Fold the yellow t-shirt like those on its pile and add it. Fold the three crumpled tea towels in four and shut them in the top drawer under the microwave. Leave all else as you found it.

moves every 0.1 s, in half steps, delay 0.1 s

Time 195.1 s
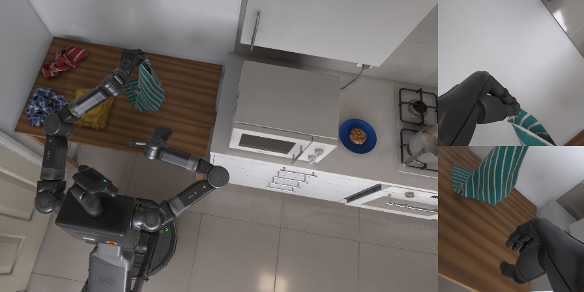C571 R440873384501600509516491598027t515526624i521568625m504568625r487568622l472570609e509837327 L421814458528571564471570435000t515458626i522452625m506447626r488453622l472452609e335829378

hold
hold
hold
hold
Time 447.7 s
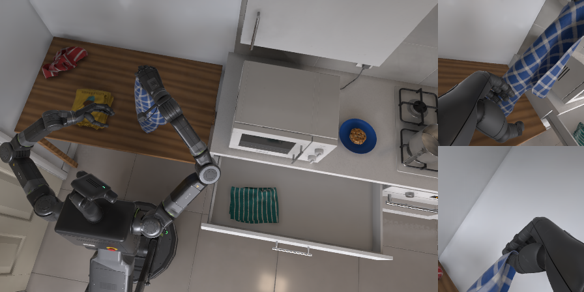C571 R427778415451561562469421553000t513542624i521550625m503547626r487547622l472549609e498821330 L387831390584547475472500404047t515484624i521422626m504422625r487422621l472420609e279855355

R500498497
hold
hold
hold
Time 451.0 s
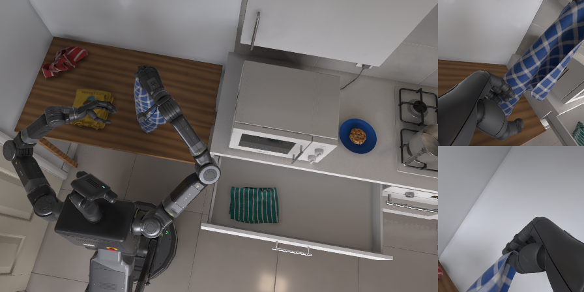C571 R427778415451561562469421553000t513542624i521550625m503547626r487547622l472549609e498821330 L390830394584547473469500405040t515479624i521425626m504423625r488423621l472421609e283856358

L532494534501508498500
L534496532500508500500
L537496527500508500500
L540496524501510498500
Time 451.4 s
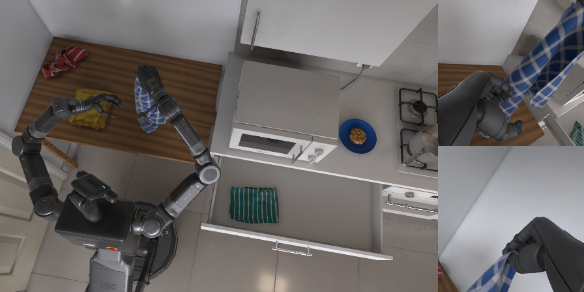C571 R427778415451561562469421553000t513542624i521550625m503547626r487547622l472549609e498821330 L396830401582547467463500407044t515483624i521424626m504424625r488423621l472421609e291856364

L540496517501510498500
L540496509498510499500
L540498502498508499500
L542504496500510497500
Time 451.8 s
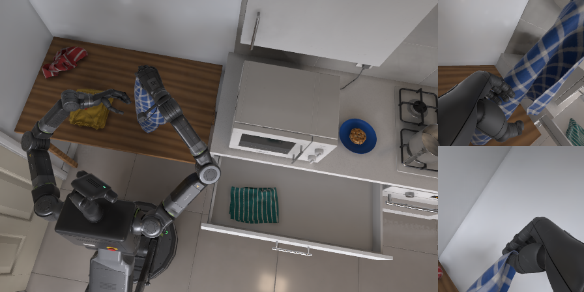C571 R427778415451561562469421553000t513542624i521550625m503547626r487547622l472549609e498821330 L404830405580546461456500410044t515483624i521424626m504424625r488423621l472421609e301855368

L541510491500512497500
L543514489500512497500e535506510
L542516486501512498500
L539516484501508498500
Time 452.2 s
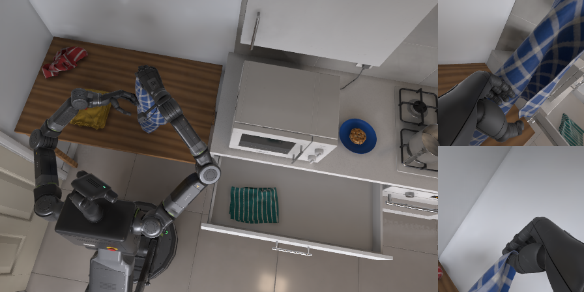C571 R427778415451561562469421553000t513542624i521550625m503547626r487547622l472549609e498821330 L413832404577545454449500414044t515483624i521424626m504424625r488423621l472421609e308857371

L533516482
L529514481
L524514480
L521512481
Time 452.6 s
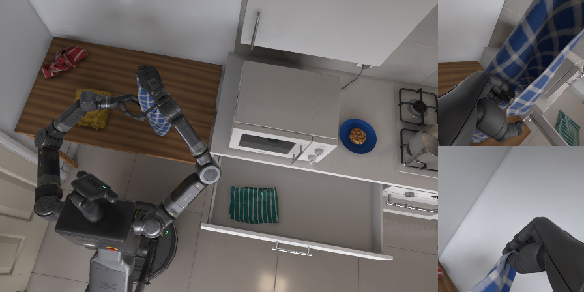C571 R428778415451561562469421553000t513542624i521550625m503547626r487547622l472549609e498821330 L421835401576544452446500416044t515483624i521424626m504424625r488423621l472421609e312858372

L516508482
L508504489
hold
hold
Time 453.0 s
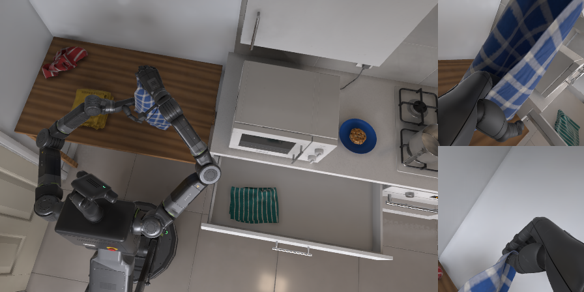C571 R428778415451561562469421553000t513542624i521550625m503547626r487547622l472549609e498821330 L424838398576544452446500416044t515483624i521424626m504424625r488423621l472421609e314859372

hold
hold
hold
hold
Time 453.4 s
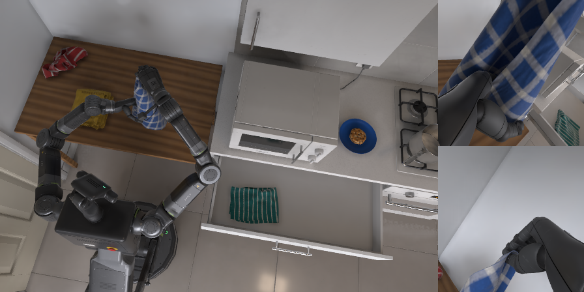C571 R427778415451561562469421553000t513542624i521550625m503547626r487547622l472549609e498821330 L424838398576544452446500416044t515483624i521424626m504424625r488423621l472421609e314860372

hold
hold
hold
hold
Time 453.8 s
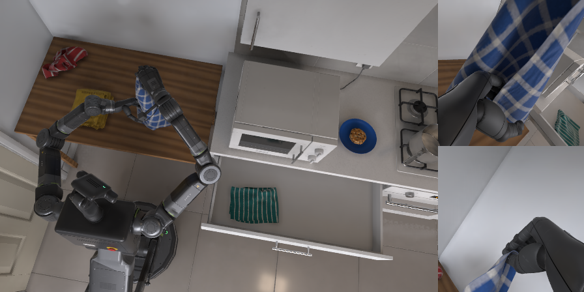C571 R427778415451561562469421553000t513542624i521550625m503547626r487547622l472549609e498821330 L424838398576544452446500416044t515483624i521424626m504424625r488423621l472421609e314859372

hold
hold
hold
hold
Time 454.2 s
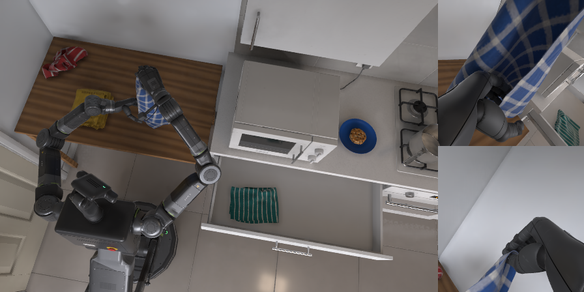C571 R427778415451561562469421553000t513542624i521550625m503547626r487547622l472549609e498821330 L424838398576544452446500416044t515483624i521424626m504424625r488423621l472421609e314859372

hold
hold
hold
hold
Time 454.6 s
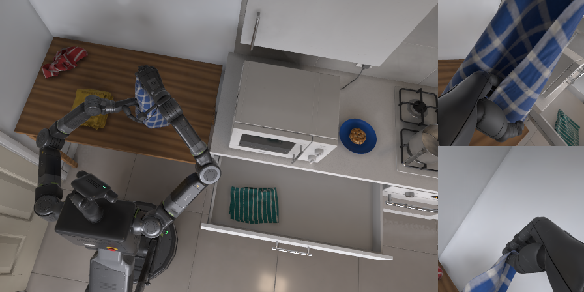C571 R427778415451561562469421553000t513542624i521550625m503547626r487547622l472549609e498821330 L424838398576544452446500416044t515483624i521424626m504424625r488423621l472421609e314859372

L492496504
L486494509
L481494513
L481494513
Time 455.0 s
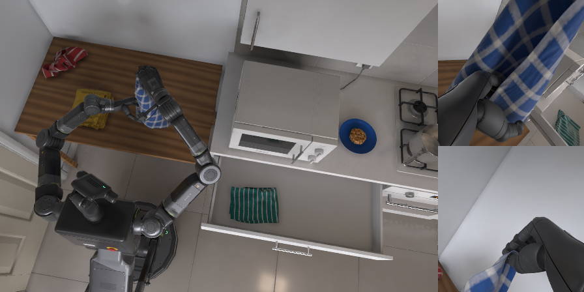C571 R428778415451561562469421553000t513542624i521550625m503547626r487547622l472549609e498821330 L423837399576544452446500416044t515483624i521424626m504424625r488423621l472421609e313859372

L482494511
L485496511
hold
L494498501
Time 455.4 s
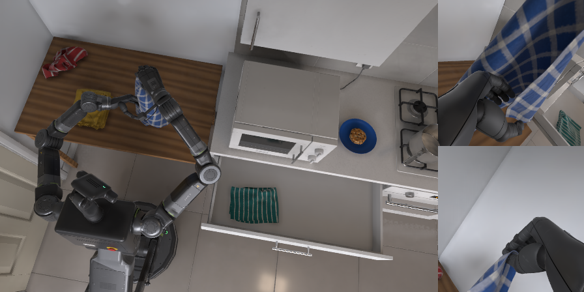C571 R427778415451561562469421553000t513542624i521550625m503547626r487547622l472549609e498821330 L420837402576544452446501416044t515483624i521424626m504424625r488423621l472421609e312859372

hold
hold
hold
Lt500496501i500504500m500504500r500504500l500505500
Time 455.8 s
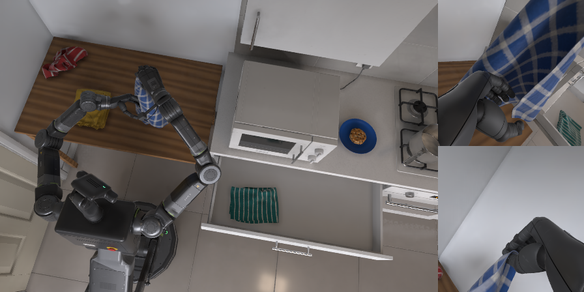C571 R427778415451561562469421553000t513542624i521550625m503547626r487547622l472549609e498821330 L419837402576544452446500416044t515483624i521424626m504424625r488423621l472421609e312860372

Li500505500m500505500r500505500l500506500
Lt500495500i500505500m500505500l500506500
Lt500495500i500506500m500505500r500504500l500506500
Lt500495500i500506500m500505500r500504500l500506500
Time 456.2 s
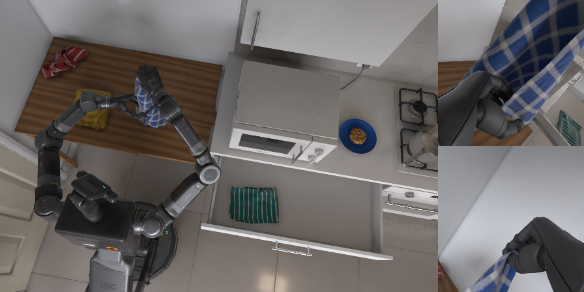C571 R427778415451561562469421553000t513542624i521550625m503547626r487547622l472549609e498821330 L419837402576544452446500416036t515479625i521429626m504428625r488427621l472426609e312860372

Lt500495500i500506500m500505500r500504500l500505500
Lt500495500i500506500m500505500r500504500l500505500
Lt500495500i500506500m500505500r500504500l500505500
Lt500495500i500506500m500505500r500504500l500505500
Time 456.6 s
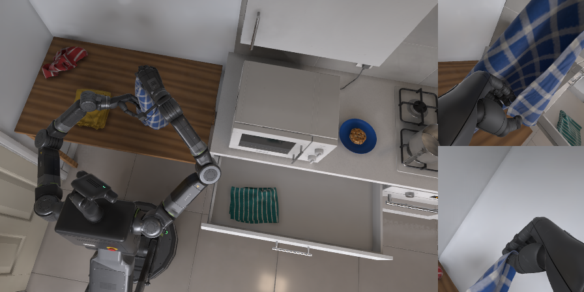C571 R427778415451561562469421553000t513542624i521550625m503547626r487547622l472549609e498821330 L419837402576544452446500416023t515473625i521436626m504435625r488432621l472433609e312860372

Lt500495500i500506500m500505500r500504500l500505500
Lt500495500i500506500m500505500r500504500l500505500
Lt500495500i500506500m500505500r500504500l500505500
Lt500494500i500507500m500505500r500504500l500505500
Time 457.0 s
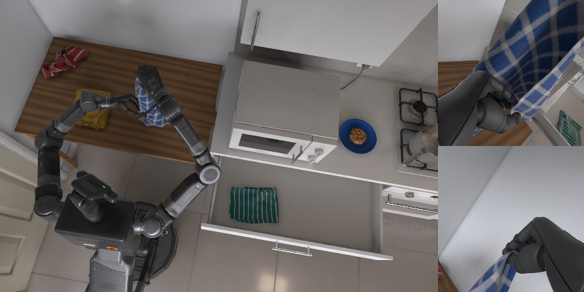C571 R427778415451561562469421553000t513542624i521550625m503547626r487547622l472549609e498821330 L419837402576544452446500416010t515467625i521443626m504441625r488437621l472439609e312860372

Lt500494500i500507499m500505500r500504500l500505500
Lt500494500i500506499m500505500r500504500l500505500
Lt500493500m500506500r500504500l500505500
Lt500491499m500506500r500504500l500505500
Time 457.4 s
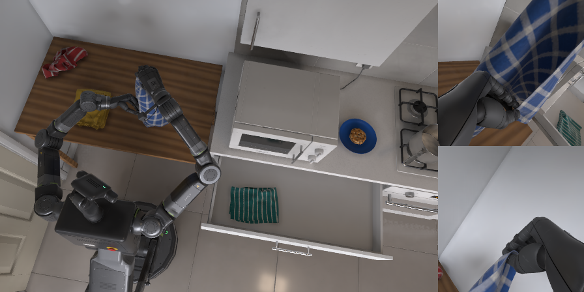C571 R427778415451561562469421553000t513542624i521550625m503547626r487547622l472549609e498821330 L419837402576544452446500416000t515462625i521449626m504447626r488442621l472446609e312860372

Lm500501499r500505500
Lt502479492i499513495m500505497r500508500
Lt504466483i498520491m501508495r500507500
Lt505460477i497525488m501510494
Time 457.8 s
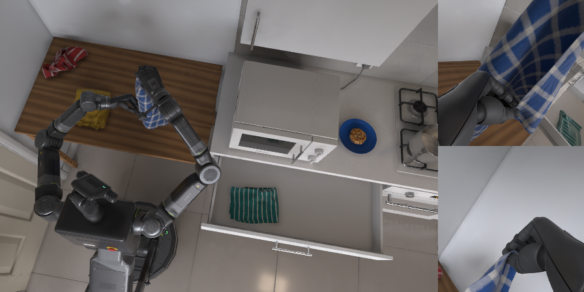C571 R427778415451561562469421553000t513542624i521550625m503547626r487547622l472549609e498821330 L419837402576544452446500416000t515459626i521448626m504451625r487448622l472451609e312860372

hold
Lt505465479m500508495
hold
L497496498
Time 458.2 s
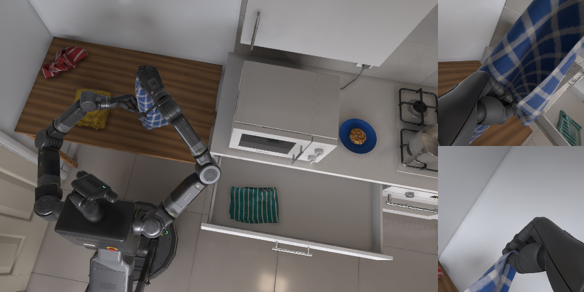C571 R427778415451561562469421553000t513542624i521550625m503547626r487547622l472549609e498821330 L419837402576544452446500416000t516454624i522448626m506452624r488453621l472451609e312860372

R499498494498502499500 L488488496503496502500
R503498492500504500500 L476480492506492505500
R505498486500506500500 L468474489511488508500
R508498486500508500500 L465472487513486509500
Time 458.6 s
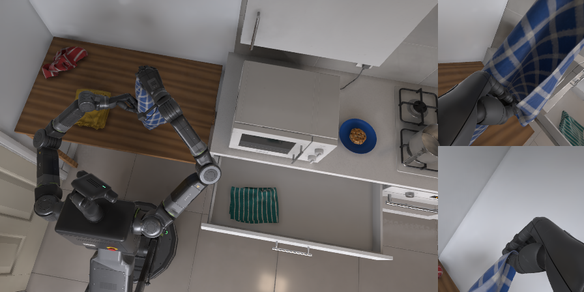C571 R428778414451561562470421554000t513542624i521550625m503547626r487547622l472549609e499820330 L417835402576547455448501414000t516454624i522448626m507452624r488453621l472451609e310858371

R508498486500510500500 L464468488513484509500
R507500488500510500500 L462468487513484509500e464460488
R508500486500510500500 L462466487516484512500
R510500483500512500500 L459462488516482512500
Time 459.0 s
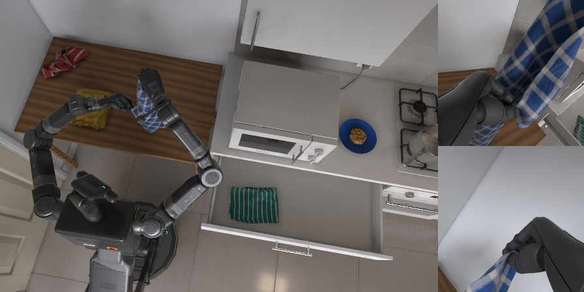C571 R430778412456561565474421556000t513542624i521550625m503547626r487547622l472549609e501820327 L410830400577555468458506409000t516454624i522448626m507452625r488453621l472451609e302851369

R510498480499512502500 L461458486518480513500
R510500480499512502500 L462458487518480513500
R511502481500512500500 L465456490519480514500
R511502481500514500500 L466456492519480514500
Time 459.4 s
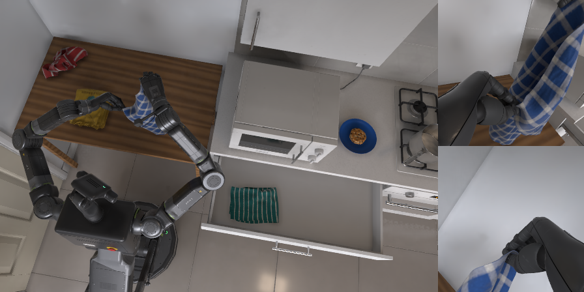C571 R432779409461561569479421558000t513542624i521550625m503547626r487547622l472549609e503819324 L402822399574565486470514406000t516454624i522448626m507452625r488453621l472451609e297842366

R511502478499514502500 L468454494522480514500
R510502475499516502500 L470454493522480514500
R512502474497516500500e507488480 L470452493524482515500
R513502475497516500500 L471450492524482515500
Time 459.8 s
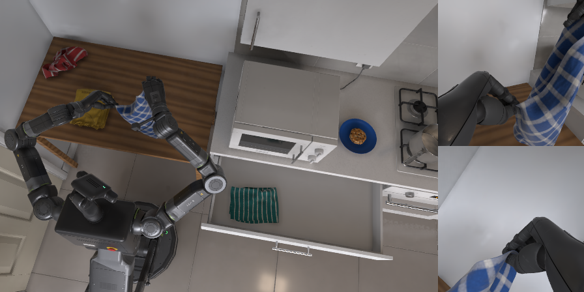C571 R435780405467561572486422560000t513542624i521550626m503547626r487547622l472549609e505819320 L395814399568573507481526405000t516454624i522447626m507452625r488453621l472451609e295833363

R513502475499516502500 L473450493525482513500
R512504474499516502500 L476452495525482513500t504466480
R510502475499516502500 L481456496525482513500
R510502475499516502500 L482456494524482515500
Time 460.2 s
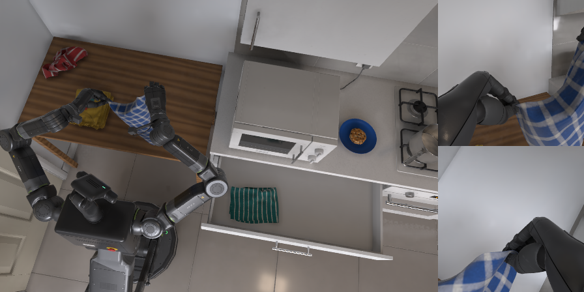C571 R438781400475562575494422562000t513542624i521550626m503547625r487547622l472549609e507817316 L389804399558576528490541409000t516454624i522447626m507452625r488453621l472451609e294824361

R508502476499516502500 L486456492524482515500
R508502476497514500500 L490458493523484512500e506462485
R507502478497514500500 L492462494523488512500
R505502479499514502500 L489464495523490512500
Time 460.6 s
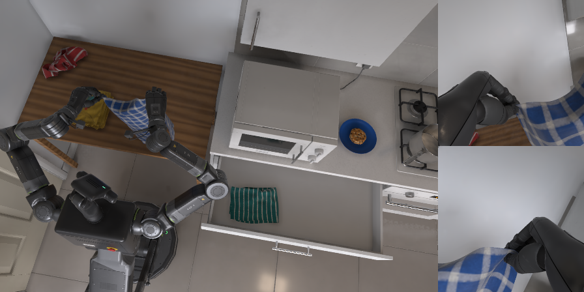C571 R441782396483562576502423564000t513542624i521550626m503547625r487547622l472549609e507816314 L386795399546575547496555417000t516454624i522447626m507452625r488453621l472451609e296816358

R504500481499514502500 L492466494523492512500
R504500481499512502500 L495470494522492511500
R503500482500510500500 L496472495520492510500
R502500484500510500500 L496474495517492510500
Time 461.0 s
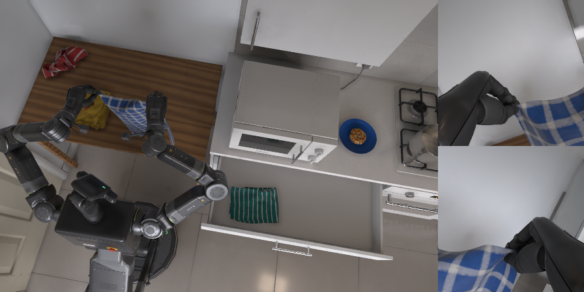C571 R443782392489563577509424564000t514542624i521550626m503547625r487547622l472549609e507814313 L384789399536570562496567426000t516454624i522447626m507452625r488453621l472451609e297812356

R501500486497510500500 L498476496516494509500
R499498487497508500500e496486492 L498478496514494508500
R500498490
R499498494500502500500 L498494496504500501500
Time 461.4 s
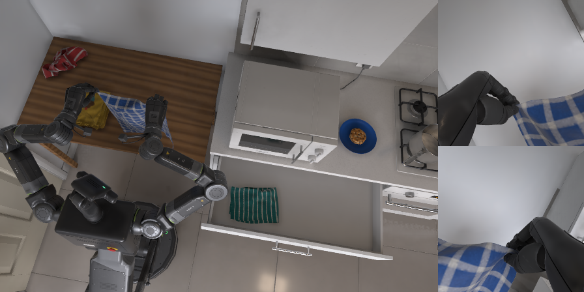C571 R443783390494564577513424564000t514542624i521551626m503547625r487547622l472549609e506812312 L384784398529565571494575434000t516454624i522447626m507452625r488453621l472451609e299809355

hold
hold
hold
hold
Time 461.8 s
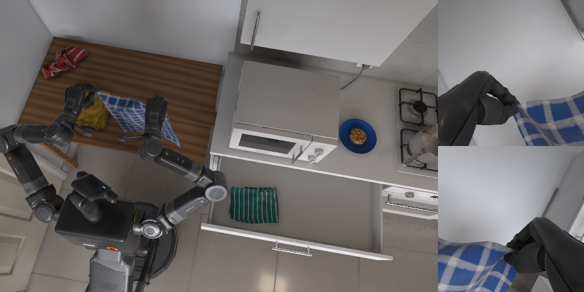C571 R443783389495564577514424564000t514542624i521551626m503547625r487547622l472549609e506812312 L384783398528563572494576435000t516454624i522447626m507452625r488453621l472451609e299809355

hold
hold
hold
hold
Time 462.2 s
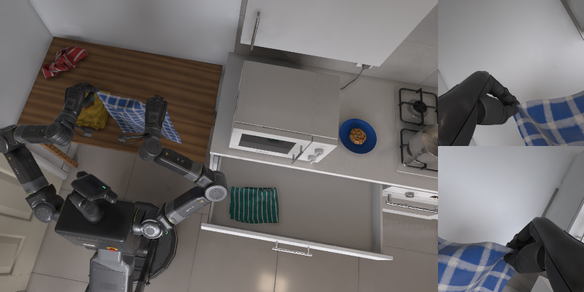C571 R443783389494564577514424564000t514542624i521551626m503547625r487547622l472549609e506812312 L384783398528563572494576435000t516454624i522447626m507452625r488453621l472451609e299809355

hold
hold
hold
hold
